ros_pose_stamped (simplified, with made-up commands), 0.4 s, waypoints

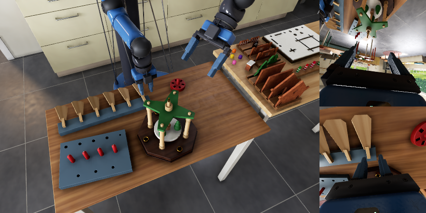R 364 -330 808, 5 -1 -100, 39 92 1, 34. L 592 -310 1075, -6 -69 -72, 100 -9 0, 94. Base. Camera 836 -761 1512, -41 45 -79, 75 66 -1
right_pose: {position: {x: 0.3640, y: -0.3295, z: 0.8076}, orientation: {x: 0.198, y: 0.980, z: -0.002, w: 0.026}}
right_gripper: {position: 0.0337}
left_pose: {position: {x: 0.5923, y: -0.3101, z: 1.0750}, orientation: {x: 0.683, y: 0.628, z: -0.275, w: 0.251}}
left_gripper: {position: 0.0940}
base: {forward: 0.0000, left: 0.0000, turn_left: 0.000}

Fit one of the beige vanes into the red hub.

right_pose: {position: {x: 0.3636, y: -0.3447, z: 0.8054}, orientation: {x: 0.225, y: 0.974, z: 0.000, w: -0.002}}
left_pose: {position: {x: 0.5919, y: -0.3099, z: 1.0753}, orientation: {x: 0.684, y: 0.628, z: -0.275, w: 0.251}}
base: {forward: -0.0003, left: -0.0001, turn_left: 0.000}
